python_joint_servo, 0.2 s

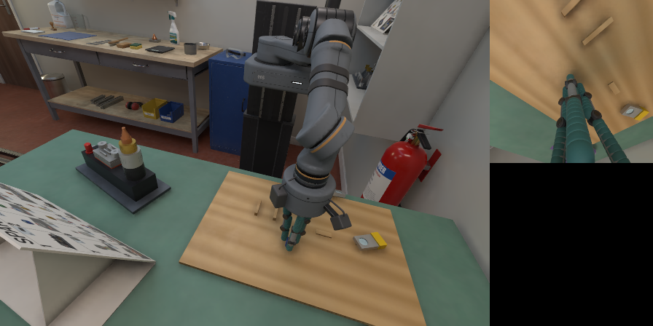R joints -52 45 75 54 -15 59 78, 646 179 33, 0 1 -100, -100 -4 0, 17. Torso joints 888. Base. Camera 1008 124 507, -78 -16 -60, -26 96 8
arm.servo_j([-0.900, 0.790, 1.305, 0.946, -0.267, 1.036, 1.357])
arm.gripper.move(0.017)
torso.move(0.888)
base.move(0.000, 0.000, 0.000)

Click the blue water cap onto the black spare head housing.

arm.servo_j([-0.913, 0.814, 1.244, 0.987, -0.274, 1.059, 1.339])
arm.gripper.move(0.011)
